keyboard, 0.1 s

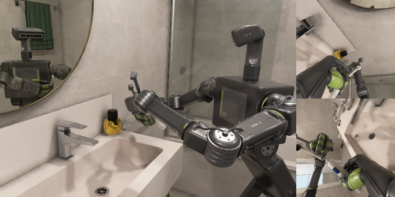R 29 331 1034, 73 -10 -68, -54 53 -66, 21, tips 15 28 124, 21 64 126, 3 64 125, -12 63 122, -28 61 110. L -27 243 1006, 37 4 93, 85 -42 -32, 5, tips 15 -36 124, 24 -56 125, 6 -57 126, -10 -43 56, -22 -42 51. Camera 509, 1 24 97, 100 -2 0

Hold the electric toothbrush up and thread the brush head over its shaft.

R> x15 L> x5
